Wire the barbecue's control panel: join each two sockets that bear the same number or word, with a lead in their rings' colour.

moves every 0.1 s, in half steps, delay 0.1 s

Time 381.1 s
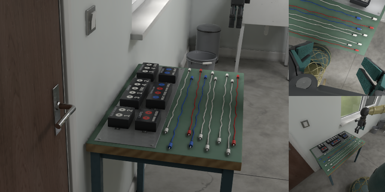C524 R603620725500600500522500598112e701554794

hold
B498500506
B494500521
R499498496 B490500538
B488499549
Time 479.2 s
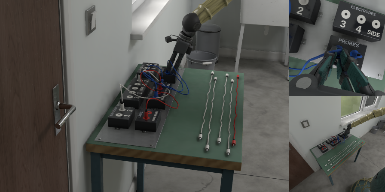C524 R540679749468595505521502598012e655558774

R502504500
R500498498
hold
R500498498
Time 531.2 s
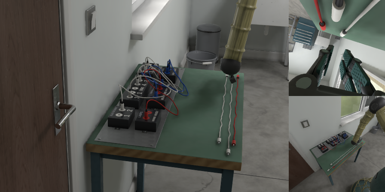C524 R608680765515530594401500516028e625545711

hold
hold
R500506500500504500492
R500512500500506500500
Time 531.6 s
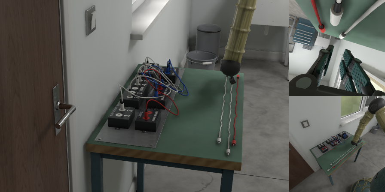C524 R608680765515531594401500516028e625545712

R500520498500508500500
R500526498500506500500
R500530500500504500500e483526508
R500528500e485526510
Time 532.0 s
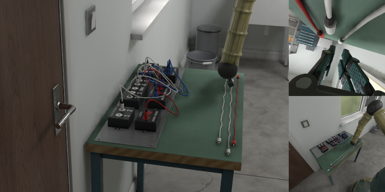C524 R607685765520531593402500521020e621550713

R500522500
R502514498
R502508498
R500502500
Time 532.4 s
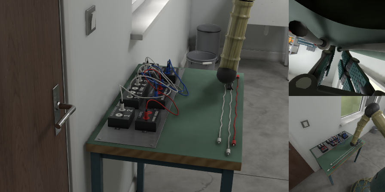C524 R608689765520530593402500521020e619553713

hold
hold
R500502500498500502480
hold
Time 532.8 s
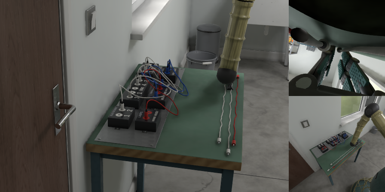C524 R608689765520531593402500521016e619553713

hold
R498502500500500500500
hold
hold
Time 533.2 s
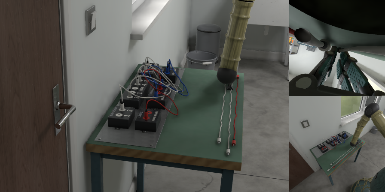C524 R608689765520530593402500521012e619553713

R498482500
R498460500498500502500
R495428497497504505500e549436507
R486406490495508509500e571420515
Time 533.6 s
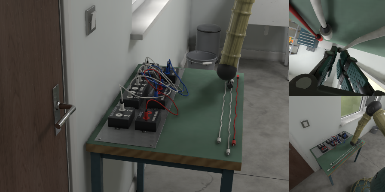C524 R607681765521532592402499522012e625546713

R463400477490514517500e579418514
R438404460485520522500e572432510
R418416447483524526500e554452511
R409432442482524529500e534474512
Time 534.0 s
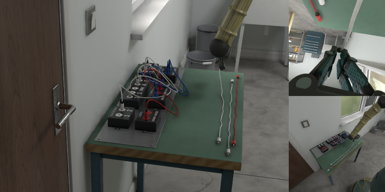C524 R595660757527545585408486536012e640531716

R403448436482526531500e515490508
R398458433480526531500e499502506
R394474430478526533500e484514504
R391486428478528533500e474524503
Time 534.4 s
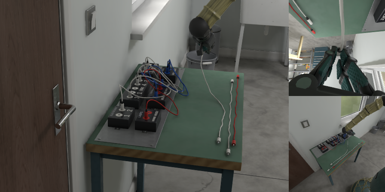C524 R573651742529564571422473556012e641530717

R389494426479528535500e468530500
R389496424479528535500e466530499
R391496424477528535500e465532497
R391500424477528537500e467534496
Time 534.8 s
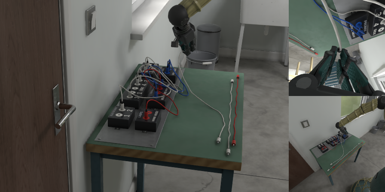C524 R549649726525581553444467576012e634537717

R391502424477530537500
R391500424475530538500
R394502421475530540500
R397504423475532540500
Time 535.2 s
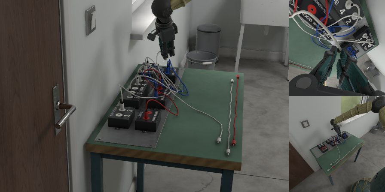C524 R526649709510594534472470591012e627544714

R401504427475532540500e473528494
R408508432475532540500
R419516438475532540500
R434530446475530540500
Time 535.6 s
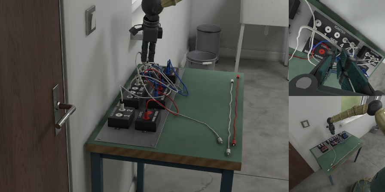C524 R506650694489598516502484599012e621549711

R459552465479526535500
R484572484482522529500
R497582496488514518500
R502582500493506509500e484524504
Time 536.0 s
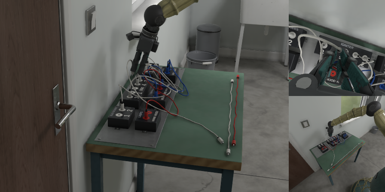C524 R500663690471595507520499598012e620551710

R502568500e482526504
R502546500e486520500
R502520498e494510497
Re498504498
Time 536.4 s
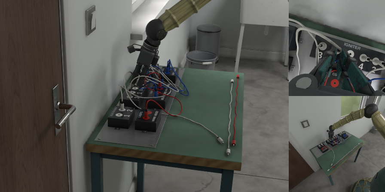C524 R500673690470595506520500598012e617555711

R502500500
hold
hold
R500500500
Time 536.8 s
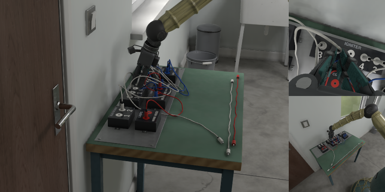C524 R501673690470595506520500598012e617555711

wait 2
R500502498
R502506498
R502512498498500502500
R502516500
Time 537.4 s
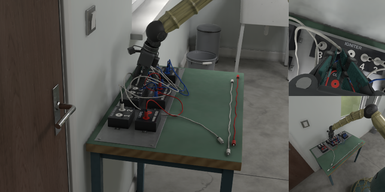C524 R501674689469595506520500598012e617555711

R500520500
R500524500
R500524500
R500526500
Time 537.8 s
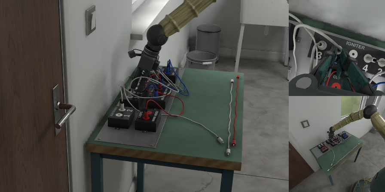C524 R501678689468595505520501598012e616556710

R500530500
R498530500
R500524500
hold
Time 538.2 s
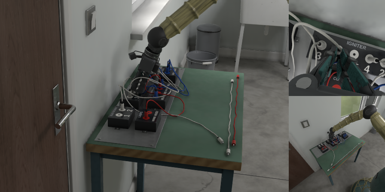C524 R501680689468594505520501598012e616557710

R500518500
R500514500
R500506500
R500500500
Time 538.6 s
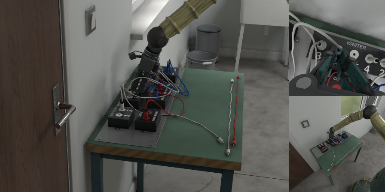C524 R501679689468595505520501598012e616557710

hold
R500500500
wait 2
R500500500500500500516
hold
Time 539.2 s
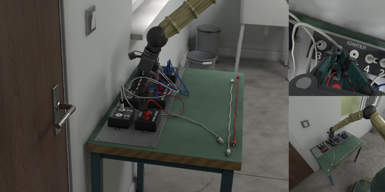C524 R501679689469595505520501598012e616557710

hold
hold
hold
hold
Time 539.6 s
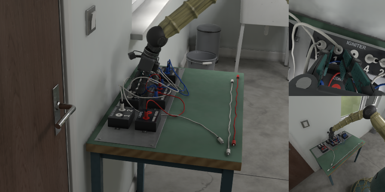C524 R501679690469595505520501598028e616557710

R504482497
R510462497e517476506
R516434496e530462510
R522416495500502498500e536454511
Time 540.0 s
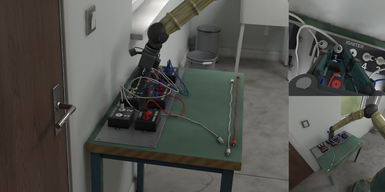C524 R503672689469595505520501598028e619552711

R523408493495504493500
R523412489488508487500
R531432476481514480500
R541452458476518473500
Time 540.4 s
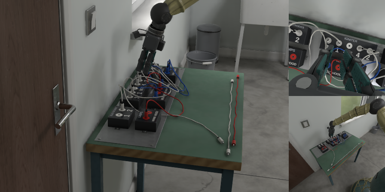C524 R508653686477597499527507596028e626545716

R556474436471522468500
R566486420467524464500
R573492411465524462500e496516527
R578494407465524462500e496516531
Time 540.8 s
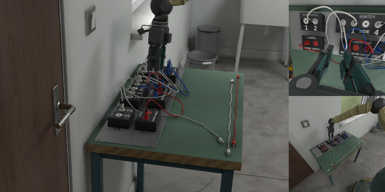C524 R522649670500598479546519587028e627546720

R582496404465524462500e498514529
R583494400467524462500e500514528
R585494400467524462500
R586496402465524462500
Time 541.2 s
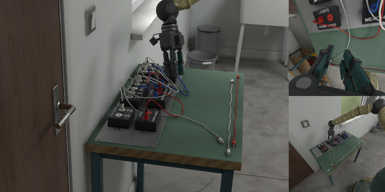C524 R540648649519587455567523571028e627548726

R586496402465524462500
R584498404465526462500
R584506404465526462500
R580516408465524462500
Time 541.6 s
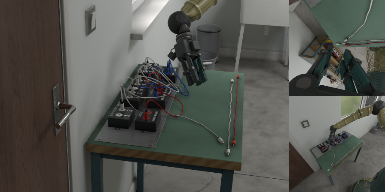C524 R558647628528566431584518551028e626553733

R578540417465524464500
R569564426465524466500e464606561
R551584447470522470500e457626554
R530594468476516475500e460626544
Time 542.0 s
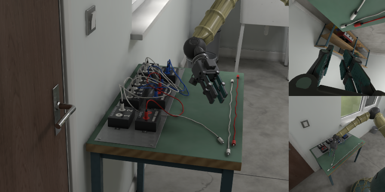C524 R573659613528541413594506533028e619573744

R514594484483510482500
R503588495491506491500
R500568502495504497500
R500544502
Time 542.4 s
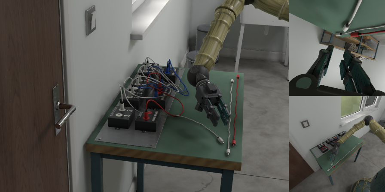C524 R574677611527531409596500528028e613592747

R502522500
R502508498
hold
hold
R502506500502500500492
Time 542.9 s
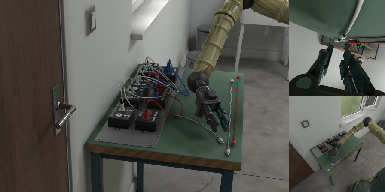C524 R574680611526531409596500528028e612594747

R502512500
R502520498
R502526498
R502530500
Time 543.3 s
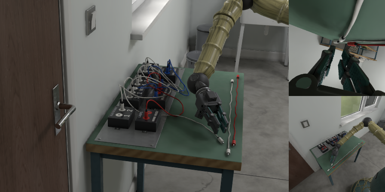C524 R575684611527532409596500528020e611596746

R500528500
R500522500
R500514500500502500500
R500508500
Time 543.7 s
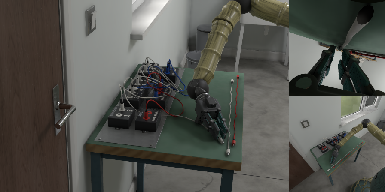C524 R575689611527532409596500528020e610600746

hold
hold
R500500500500500500490
R500500500500500500490
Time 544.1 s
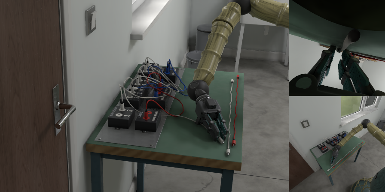C524 R575689611526531409596500527019e610600746

R500500500500500500486
hold
hold
hold
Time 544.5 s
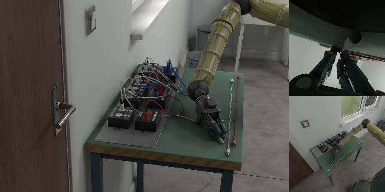C524 R575689611526531409596500527012e610600746

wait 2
R502484498
R500462498
R498434500503496504500
R492412501507494507500
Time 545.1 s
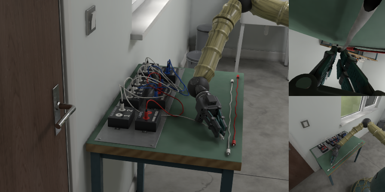C524 R575682611526532409596500528012e612594747

R470400504514490514500
R449398511519486520500e524386452
R428406518524482525500e519394435
R412420524528478528500e514406421
